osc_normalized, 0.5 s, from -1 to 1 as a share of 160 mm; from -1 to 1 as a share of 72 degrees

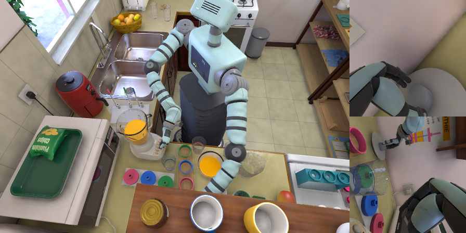R 445 242 1080, 63 2 -77, 37 87 33, 0, tips 18 37 68, 15 40 104, 5 36 63. L 516 637 967, 11 -12 -99, -73 -68 0, 53, tips 13 -6 105, 18 -71 106, 3 -71 106. Base. Camera 506 640 2026, -20 -48 -85, -89 45 -5

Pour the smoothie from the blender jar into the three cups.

[0.000, 0.000, 0.000, 0.000, 0.000, 0.000, 1.00, 0.000, 0.000, 0.000, 0.000, 0.000, 0.000, 0.000, 0.000, 0.000, 0.214, -0.246, 0.387, -0.124, -0.093, -0.031, -0.60, 0.000, 0.000, 0.000, 0.000, -0.008, 0.000, 0.000, 0.000, 0.000, 0.000, 0.000, 0.000]
